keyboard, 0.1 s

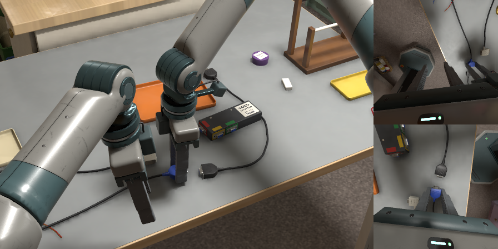R -13 838 831, -1 100 0, 27 0 -96, 33. L -69 718 633, 17 98 3, -18 0 98, 54. Camera 860, 0 65 76, 100 0 0

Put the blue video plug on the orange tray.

R> a3 r23 k1 q2 j2 x10
